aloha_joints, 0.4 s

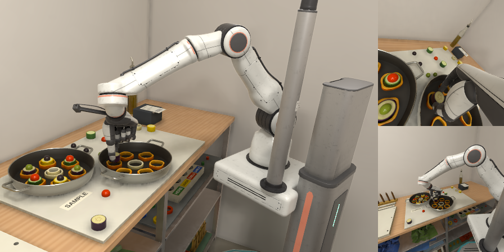R joints -66 33 87 -63 91 96, 420 474 70, 0 0 -100, 73 -68 0, 19, tips 21 39 176, 22 95 178, 9 63 89, -14 60 79, -31 60 72. Torso joints 530. Base. Camera -501 1053 599, 65 -68 -35, -70 -71 8
[-1.145, 0.575, 1.525, -1.095, 1.581, 1.678, 0.14, 0.021, 0.039, 0.176, 0.022, 0.095, 0.178, 0.009, 0.063, 0.089, -0.014, 0.060, 0.079, -0.031, 0.060, 0.072, 0.530, 0.000, 0.000, 0.000]

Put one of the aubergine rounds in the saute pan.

[-1.147, 0.599, 1.534, -1.092, 1.551, 1.714, 0.03, 0.022, 0.045, 0.175, 0.023, 0.088, 0.176, 0.009, 0.064, 0.089, -0.014, 0.060, 0.079, -0.031, 0.060, 0.072, 0.530, 0.000, 0.000, 0.000]
